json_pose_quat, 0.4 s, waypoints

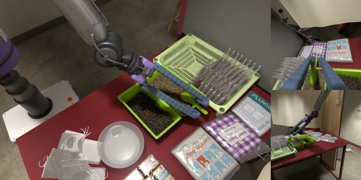R 634 -908 124, 51 -54 -66, -83 -13 -53, 28. Camera 272 -1073 774, 28 48 -83, 80 -59 -7
{"arm": {"position": [0.634, -0.908, 0.124], "rotation": [0.003, 0.632, -0.658, 0.409], "gripper": 0.028}}

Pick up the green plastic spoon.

{"arm": {"position": [0.628, -0.916, 0.113], "rotation": [-0.233, 0.609, -0.641, 0.406]}}
